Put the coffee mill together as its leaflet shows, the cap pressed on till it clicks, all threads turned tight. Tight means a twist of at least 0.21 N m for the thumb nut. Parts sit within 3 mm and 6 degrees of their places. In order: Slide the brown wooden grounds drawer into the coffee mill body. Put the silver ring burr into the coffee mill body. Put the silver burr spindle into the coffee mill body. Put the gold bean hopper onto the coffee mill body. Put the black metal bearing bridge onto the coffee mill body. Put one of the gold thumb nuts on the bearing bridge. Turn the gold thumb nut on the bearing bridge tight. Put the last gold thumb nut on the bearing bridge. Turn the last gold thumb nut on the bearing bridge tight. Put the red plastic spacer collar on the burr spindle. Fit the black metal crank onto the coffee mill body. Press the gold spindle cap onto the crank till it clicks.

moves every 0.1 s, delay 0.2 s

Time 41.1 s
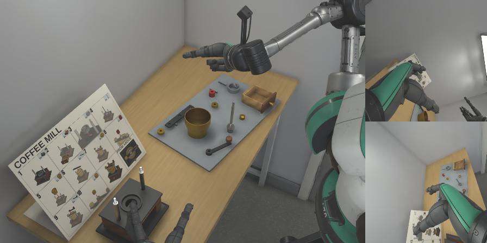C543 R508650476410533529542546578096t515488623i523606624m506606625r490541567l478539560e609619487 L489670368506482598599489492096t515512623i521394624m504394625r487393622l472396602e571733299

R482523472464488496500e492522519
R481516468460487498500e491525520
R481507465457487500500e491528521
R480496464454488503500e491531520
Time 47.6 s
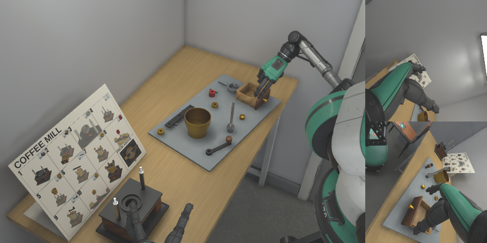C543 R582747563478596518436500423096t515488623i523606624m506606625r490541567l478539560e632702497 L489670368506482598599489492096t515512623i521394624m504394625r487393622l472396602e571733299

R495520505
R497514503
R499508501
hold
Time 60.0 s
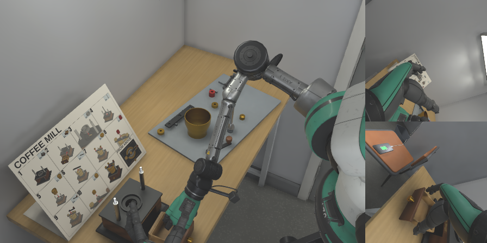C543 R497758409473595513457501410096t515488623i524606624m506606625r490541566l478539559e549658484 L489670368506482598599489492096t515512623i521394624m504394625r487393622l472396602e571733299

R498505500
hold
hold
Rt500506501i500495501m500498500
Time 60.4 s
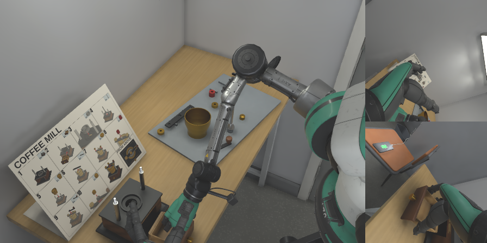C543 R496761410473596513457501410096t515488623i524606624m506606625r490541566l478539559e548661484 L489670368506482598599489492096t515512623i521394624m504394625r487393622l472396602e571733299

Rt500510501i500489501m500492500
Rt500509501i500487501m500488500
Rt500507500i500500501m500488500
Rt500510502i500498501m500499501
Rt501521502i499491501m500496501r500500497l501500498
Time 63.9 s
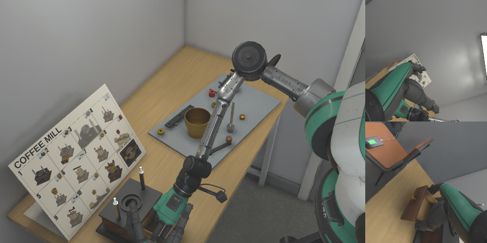C543 R488757412474596514450500413084t515499624i524597625m507597625r490542556l478542551e547657481 L489670368506482598599489492096t515512623i521394624m504394625r487393622l472396602e571733299

hold
R499499500
R495500503
R490500506
R487500507501500501500
R486499507
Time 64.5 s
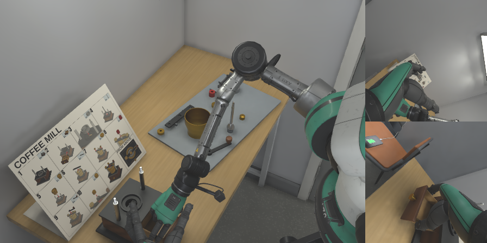C543 R486757413474596515450500413084t515499624i524597625m507597625r490542556l478542551e547657481 L489670368506482598599489492096t515512623i521394624m504394625r487393622l472396602e571733299

R487500507
R489499506t501523501i499487502m499490500r500501500
R493500504t500508501i500496501m500497500r500501500
Rt500499500i500501500m500501500r500499500
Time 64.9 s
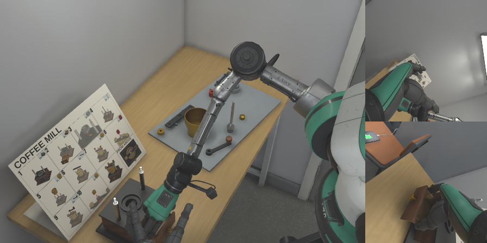C543 R481757416474595515450500413084t515498624i524597625m507597625r490542556l478542551e545655478 L489670368506482598599489492096t515512623i521394624m504394625r487393622l472396602e571733299

R500499501t500499500i500501500m500501500r500499500
Rt500499500i500502500m500502500
Rt500499500i500502500m500503500
Rt500496500i500501501m500506500r500500501l500499501
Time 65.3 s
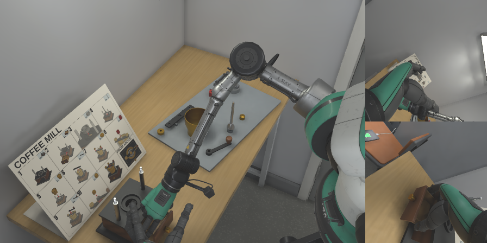C543 R480757417474595515450500413089t515496624i524599625m507599625r490542556l478542551e545654477 L489670368506482598599489492096t515512623i521394624m504394625r487393622l472396602e571733299

Rt500494499i500505499r500498503
R500500500i499501500m500503500r500499506l501498505
Ri499503500r500499504l501499503
Ri500501500r500500503l501499506
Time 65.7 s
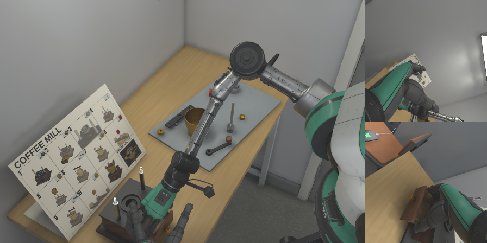C543 R480757417474595515450500413096t515491624i524603625m507604625r490541558l478541552e545654477 L489670368506482598599489492096t515512623i521394624m504394625r487393622l472396602e571733299

Rr500500503
Rr500500503l500499504
Rr500500504l500500502
Rr500500505l500500501
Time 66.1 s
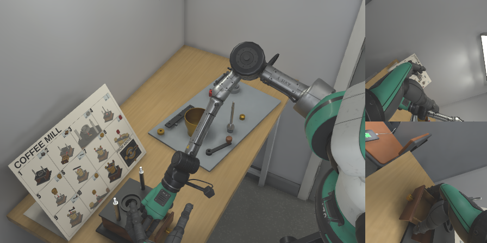C543 R480757417474595515450500413096t515489623i524604625m507605625r490540563l479540558e545654477 L489670368506482598599489492096t515512623i521394624m504394625r487393622l472396602e571733299

Rr500500505
hold
hold
hold
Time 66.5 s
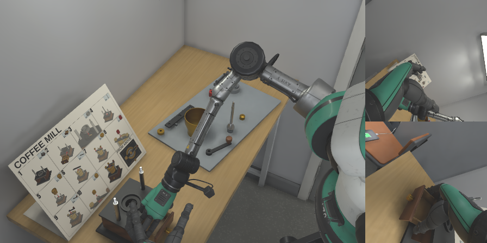C543 R480757417474595515450500413096t515489623i524604625m507605625r490540569l478539559e545654477 L489670368506482598599489492096t515512623i521394624m504394625r487393622l472396602e571733299

hold
Rr500500499
hold
hold
Rr500500498
hold
Rr500500498
Rr500500498
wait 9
Rr500501500
hold
Rr500500501
Rr500500501
hold
hold
hold
hold
hold
hold
hold
Rr500499500
hold
hold
R501498500
R502485499t500498500i500502500m499502500
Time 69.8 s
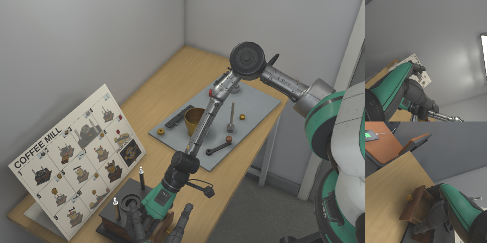C543 R480757417474595515450500413096t515489623i524604625m507605625r490540566l478539559e545654477 L489670368506482598599489492096t515512623i521394624m504394625r487393622l472396602e571733299

R504474497500500501500e508480501
R515477491501500502500t500499500e512494513
R527490485502500503500t500508502i500494501m500497500r500501500e511512520
R533500483503500503500t500510502i500491502m500491500e508521519
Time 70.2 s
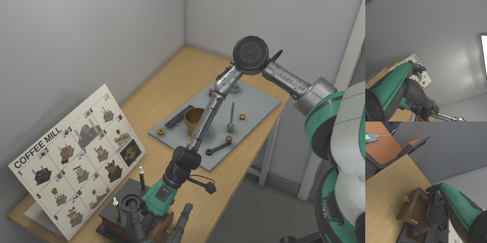C543 R481750416472595516450500414096t515487623i524605624m506606625r490540566l478539559e546649477 L488670368506482598599489492096t515512623i521394624m504394625r487393622l472396602e571733299

R529502483503500504500t500508501i500492501m500488500
R519510489t500504500i500494500m500489500
R507515495t500503500m500495500
R499517500t500504500i500496500m500497500
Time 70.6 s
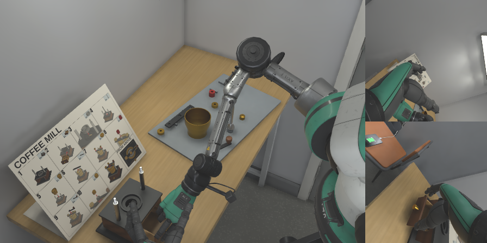C543 R493750409468593519450500413085t515497625i524596626m506596625r490540566l478539559e550656484 L489670368506482598599489492096t515512623i521394624m504394625r487393622l472396602e571734299

R496513502t500501500i500499500m500499500
R492507505t500507501i500496501m500495500r500500499l501500499
R488502508t500501500i500499500m501500500r500499500l501500500
R486500508t500505500i500497500m500498500r500500499
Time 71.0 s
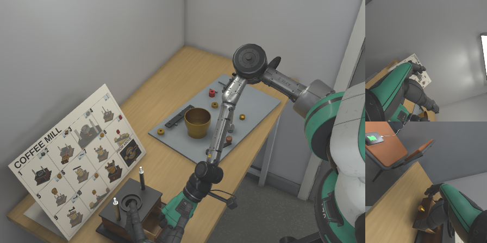C543 R492756409468593519450500413078t515500625i524593625m506592625r490541566l478539559e548661484 L489670368506482598599489492096t515512623i521394624m504394625r487393622l472396602e571734299

R485499508t500511500i499494500m500495499r500500497l500500498
R485499508t500517500i499491500m499492499
R487500508t500496499i500503500m500503500r500500501l500500501
R491500505m500507500l500500502
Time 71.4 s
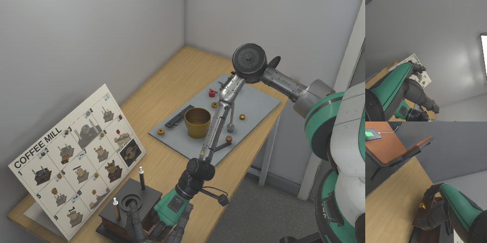C543 R486756412468593519450500413064t515509625i523587626m506587625r490540564l479539558e548660483 L489670368506482598599489492096t515512623i521394624m504394625r487393622l472396602e571734299

Rm500508500
Rm500505501
Rm500503501
hold
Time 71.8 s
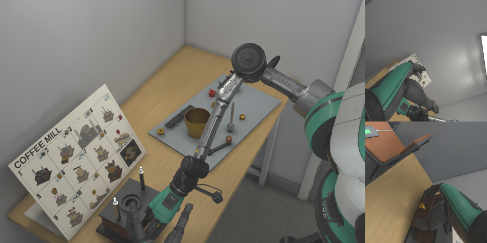C543 R483756414468593519450500413073t515504624i524591626m506592625r490540566l479539559e547659482 L489670368506482598599489492096t515512623i521394624m504394625r487393622l472396602e571734299

R498500502
R496500503m500499500
R495499503
R495499503m499498500
R495500503
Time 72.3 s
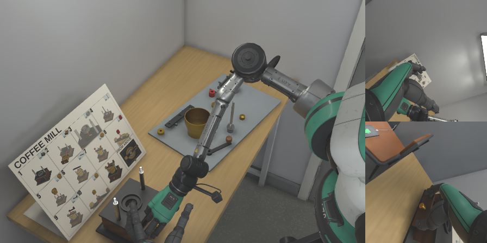C543 R483756415468593519450500413076t515502624i524592626m507595626r490540566l479539559e547659482 L489670368506482598599489492096t515512623i521394624m504394625r487393622l472396602e571734299

R495500503m499498499
R495500503m500498499
R494499503
R494500503m500499500
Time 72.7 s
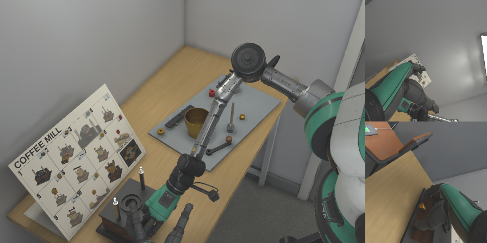C543 R481756416468593519450500413075t515502624i524592626m506593625r490540566l479539559e546658481 L489670368506482598599489492096t515512623i521394624m504394625r487393622l472396602e571734299

R494500504
R495500504m498500501
R500500500m497500501
hold
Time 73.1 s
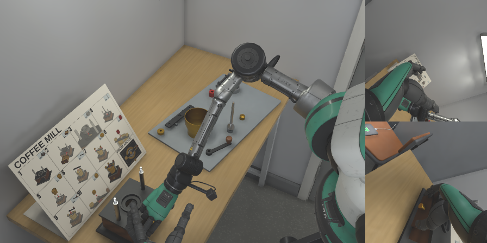C543 R479756416468593518451500413074t515502624i524592626m509591624r490540566l479539559e546657480 L489670368506482598599489492096t515512623i521394624m504394625r487393622l472396602e571734299

R500501500500501500500m496501501
hold
R499500502
hold
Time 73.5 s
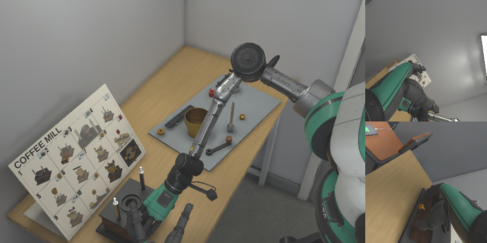C543 R480756416468593518451500413074t515502624i524592626m507590625r490540566l479539559e546657480 L489670368506482598599489492096t515512623i521394624m504394625r487393622l472396602e571734299

R500496501
R504488499m498502500
R508478500498503501500t500503501i500501500m499500500
R512472505494506501500t500508501i500498500m501497500r500500499
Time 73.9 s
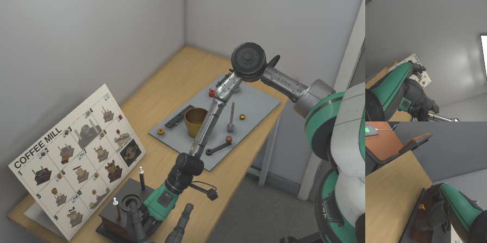C543 R480756416468593519451500413075t515502624i524592626m506591626r490540566l479539559e546657480 L489670368506482598599489492096t515512623i521394624m504394625r487393622l472396602e571734299

R513471516490509501500t500514500i500495500m501493499r500500497l500500498
R513473528488512501500t500499500i500499500m501499500r499500500l500499500
R512476538488514502500i500499500m501500500r500500501l500500501
R512478543489515502500
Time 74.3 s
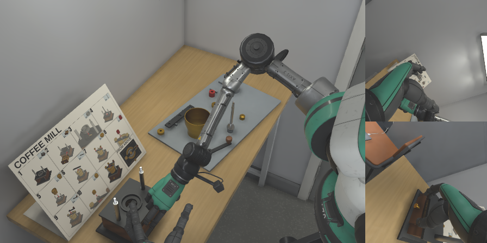C543 R484745418468594514444493417065t515509625i524590626m506589626r490540565l479539559e554654488 L489670368506482598599489492096t515512623i521394624m504394625r487393622l472396602e571734299

R513480546491516501500
R514480548493518501500
R514482549494519501500
R515483550495519500500
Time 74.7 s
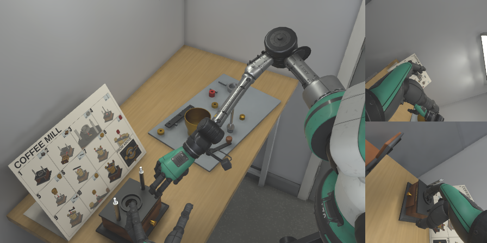C543 R489736435467594505429479433070t515505625i524589626m507589626r490540566l478539560e576660504 L489670368506482598599489492096t515512623i521394624m504394625r487393622l472396602e571734299

R516485550496519500500e558563503
R516486549497519500500
R517487551499519500500
R517487551499519500500
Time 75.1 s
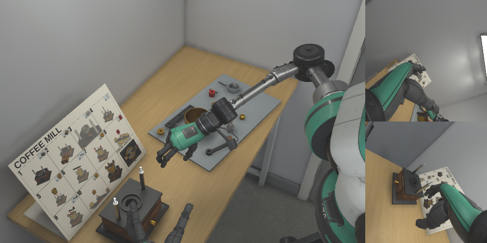C543 R495728455467594506414473457070t515504625i524589626m507589626r490540566l478539560e602681509 L489670368506482598599489492096t515512623i521394624m504394625r487393622l472396602e571734299

R518489551499520500500
R518489552499520500500
R518490552499520500500e523515488
R519490551499520500500e520511489
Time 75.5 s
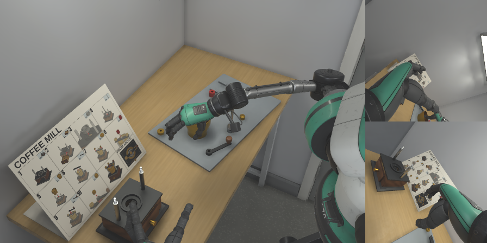C543 R502723476468594512406471482070t515504625i524589626m507589626r490540566l478539560e618698504 L489670368506482598599489492096t515512623i521394624m504394625r487393622l472396602e571734299

R520491551499520501500e517512488
R520492551499519501500e514511489
R520494551499519501500e511508491
R520494551499520501500e509507492
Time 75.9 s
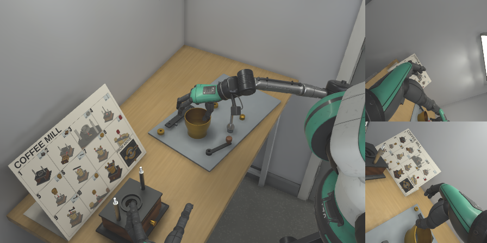C543 R509719497471594518405469510070t515504625i524589626m507589626r490540566l478539560e627704498 L489670368506482598599489492096t515512623i521394624m504394625r487393622l472396602e571734299

R521495551499520501500e507506493
R522496550499519502500e506506493
R523498550499519502500e505506494
R524499549500520502500e503505495
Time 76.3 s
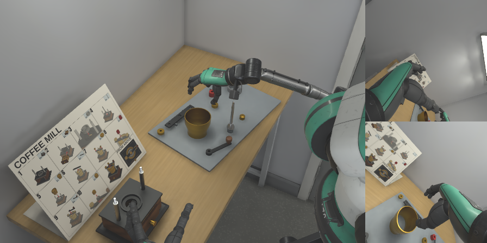C543 R518716518475594523412468536070t515504625i524589626m507589626r490540566l478539560e631708495 L489670368506482598599489492096t515512623i521394624m504394625r487393622l472396602e571734299

R524501548499520502500e501505496
R524502548499519502500e500504497
R525505548499519502500e499504498
R526506548498519503500e498503499
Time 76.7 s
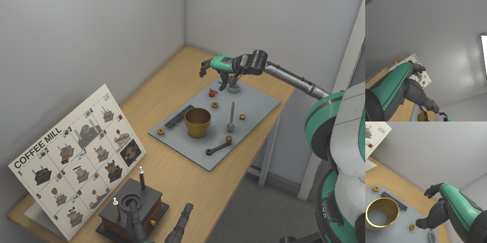C543 R528716539479594527427466560070t515504625i524589626m507589626r490540566l478539560e633710492 L489670368506482598599489492096t515512623i521394624m504394625r487393622l472396602e571734299

R526510547497519503500
R525513545497519502500
R525516543496519501500
R525519541495519501500
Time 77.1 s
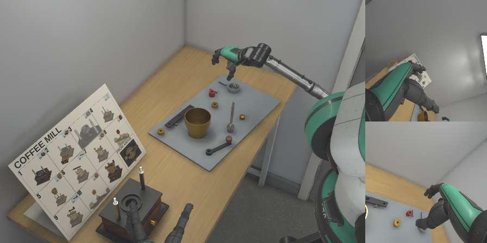C543 R538719559483594529447467578070t515504625i524589626m507589626r490540566l478539560e632712492 L489670368506482598599489492096t515512623i521394624m504394625r487393622l472396602e571734299

R523524537493518500500e490497507
R521528533492517500500e489495508
R517530527490516499500e486495509
R513533521489515498500e483494510
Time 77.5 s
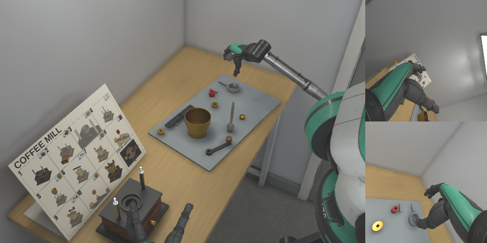C543 R549727576489596524471473592070t515504625i524589626m507589626r490540566l478539560e628712493 L489670368506482598599489492096t515512623i521394624m504394625r487393622l472396602e571734299

R509533516489514497500
R505531511489512496500
R503527506490510497500
R501522502494507498500
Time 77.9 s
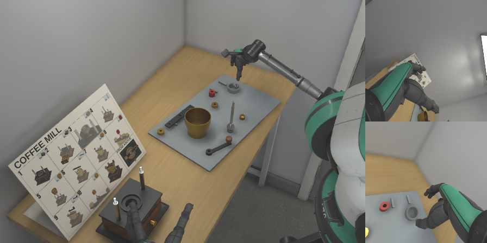C543 R555741585495599511491489599070t515504625i524589626m507589626r490540566l478539560e621710497 L489670368506482598599489492096t515512623i521394624m504394625r487393622l472396602e571734299

R501515500497504498500
R500507500499501499500
hold
hold
